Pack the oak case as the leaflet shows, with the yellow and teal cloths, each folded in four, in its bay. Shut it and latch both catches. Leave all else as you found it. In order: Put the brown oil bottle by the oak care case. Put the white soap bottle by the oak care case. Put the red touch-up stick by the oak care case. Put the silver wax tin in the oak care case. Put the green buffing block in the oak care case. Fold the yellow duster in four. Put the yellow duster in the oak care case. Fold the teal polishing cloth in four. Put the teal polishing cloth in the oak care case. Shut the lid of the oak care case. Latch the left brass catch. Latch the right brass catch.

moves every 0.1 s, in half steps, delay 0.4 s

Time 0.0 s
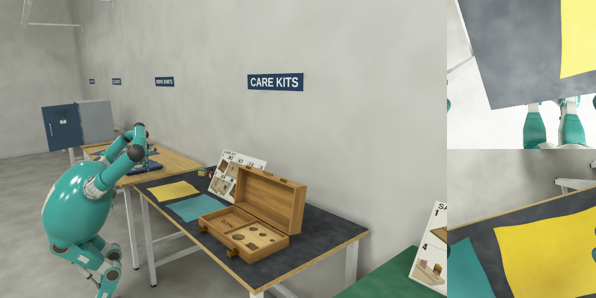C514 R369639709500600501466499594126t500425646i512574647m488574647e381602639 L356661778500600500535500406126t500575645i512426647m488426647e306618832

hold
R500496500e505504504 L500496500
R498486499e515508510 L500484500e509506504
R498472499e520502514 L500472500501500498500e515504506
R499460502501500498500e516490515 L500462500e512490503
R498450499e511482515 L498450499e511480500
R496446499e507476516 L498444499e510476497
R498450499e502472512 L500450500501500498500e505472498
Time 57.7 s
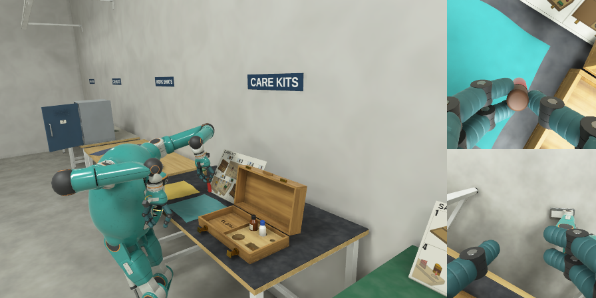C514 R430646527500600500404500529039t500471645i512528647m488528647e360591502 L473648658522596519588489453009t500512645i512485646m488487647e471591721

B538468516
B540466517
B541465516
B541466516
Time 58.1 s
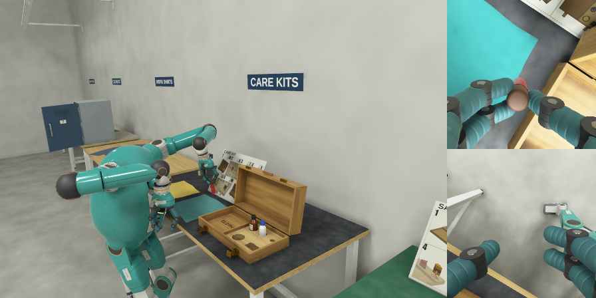C514 R440646518500600500404500527039t500471645i512528647m488528647e371591491 L480648650522596519589489456009t500512645i512485646m488487647e475591713

B539468516
B535470515
Lt500491497m500509497 B530474512
B525479510
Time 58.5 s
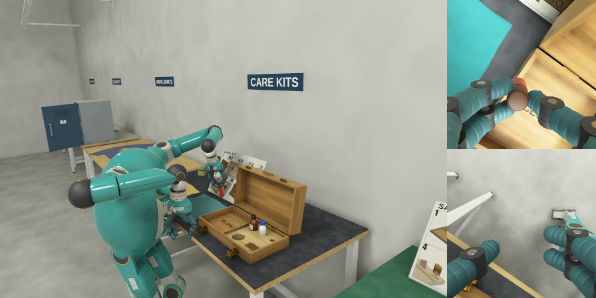C514 R458646502500600500402500522039t500471645i512528647m488528647e390591472 L491648636521596520591489460009t500512645i512485646m488487647e484591699

B519484508
B513489505
hold
hold
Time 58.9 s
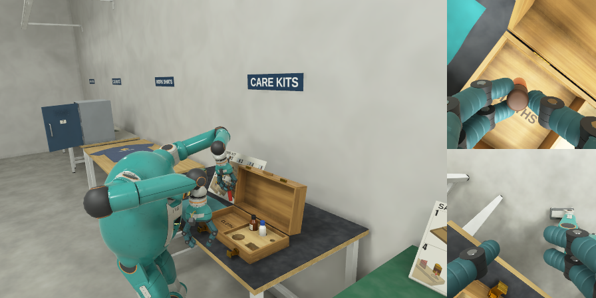C514 R476646488500600500402500518039t500471645i512528647m488528647e409591456 L503648624520596521593489464009t500512645i512485646m488487647e492591687

hold
hold
hold
hold
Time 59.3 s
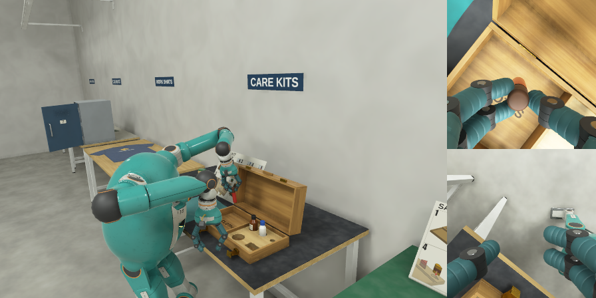C514 R483647483500600501401500516039t500471645i512528647m488528647e416591450 L508648619519596522593489466009t500513646i512485646m488488647e496591682

hold
hold
hold
hold
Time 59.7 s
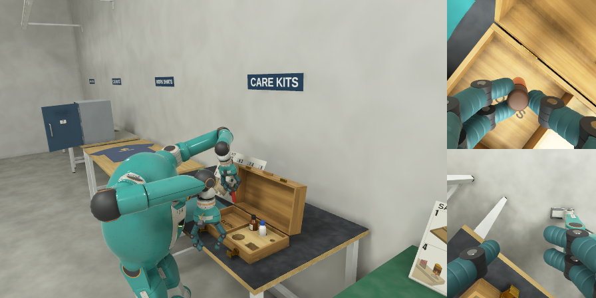C514 R482646484500600500401500516039t500471645i512528647m488528647e416591450 L507648620519596522593489466009t500513646i512485646m488488647e496591682

L515492478
L531482451
L546476425500502500500e524472428
L556474407498504500500e524468412
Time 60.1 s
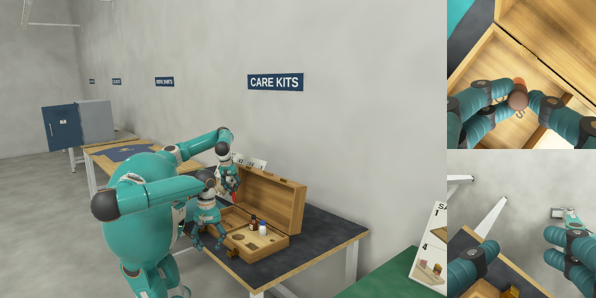C514 R482646484500600500401500516039t500471645i512528647m488528647e416591450 L507648620519596522593489466009t500513646i512485646m488488647e496591682

L562472398
L564478398498502498500
L564480398497504496500
L564486396497504496500
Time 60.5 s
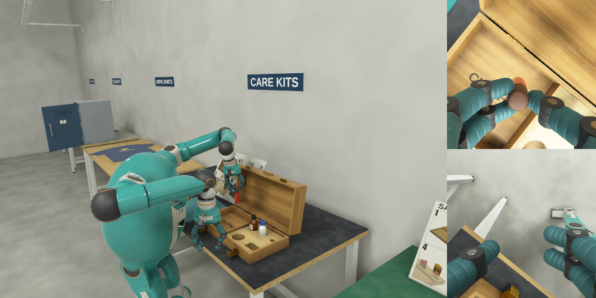C514 R482646484500600500401500516039t500471645i512528647m488528647e416591450 L513645611519596522593489465009t500513646i512485646m488488647e499589673

L566496394497504496500
L566508396497504496500
L565524400497506496500
L562546408497506496500
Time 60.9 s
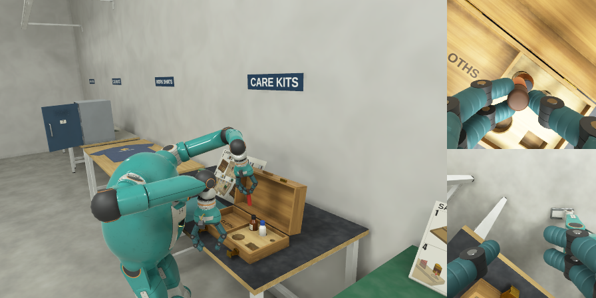C514 R482646484500600500401500516039t500471645i512528647m488528647e416591450 L526639588520596520592488464009t500513646i512485646m488488647e504587651

L552576436500508498500
L537594464502508500500
L523588491504506501500
L509566507504504501500
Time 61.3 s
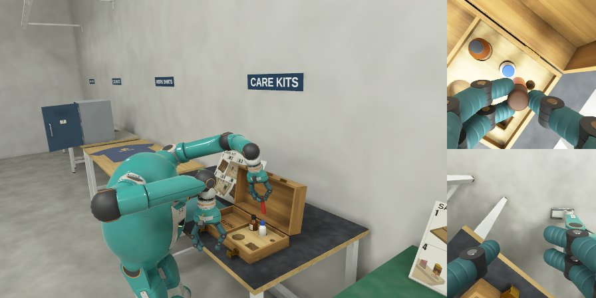C514 R482646484500600500401500516039t500471645i512528647m488528647e416591450 L540640566522596518591486461009t500513646i512485646m488488647e502590626

L501534510
L501512504500502500500
L500502500
hold
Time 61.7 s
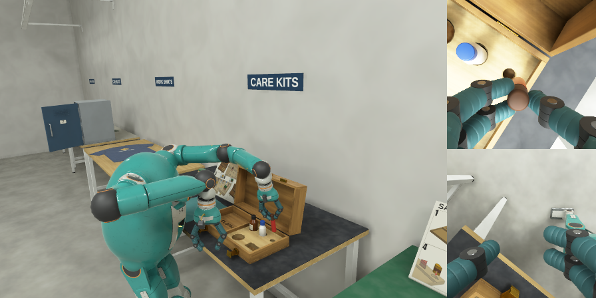C514 R482646484500600500401500516039t500471645i512528647m488528647e416591450 L548657557522596519589488457009t500513646i512485646m488488647e499601611

hold
hold
L501508504505500495500
L499518508510500488500
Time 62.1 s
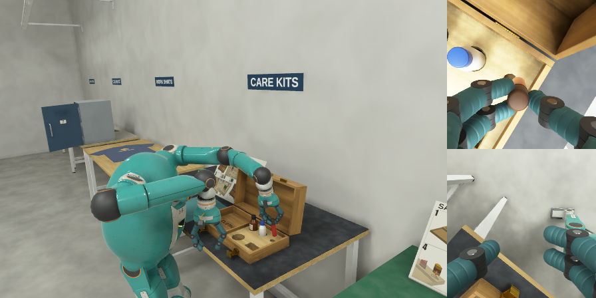C514 R482646484500600500401500516039t500471645i512528647m488528647e416591450 L549662558522595520589489455009t500513646i512485646m488488647e500603612

L499522508510500488500
L501520506507500493500
L500522502
L500524500
L500528500
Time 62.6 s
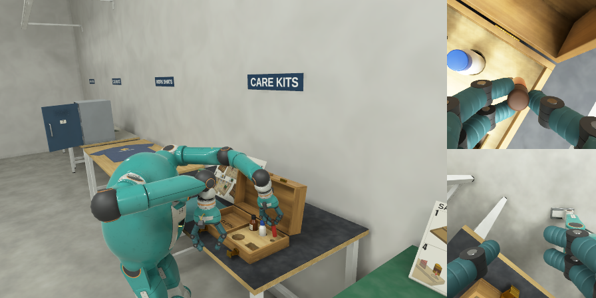C514 R482646484500600500401500516039t500471645i512528647m488528647e416591450 L549664559526594523588487455009t500513646i512485646m488488647e500604612

L498532500
L498532502
Lt500490495m500506498
hold
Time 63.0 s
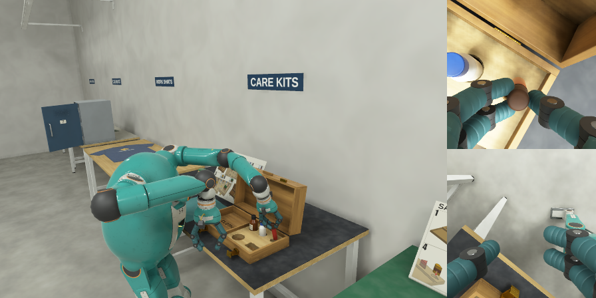C514 R482646484500600500401500516039t500471645i512528647m488528647e416591450 L549668559529592526588485454009t500513646i512486646m488488647e500606611

hold
L507504503
L505486503
L502470502
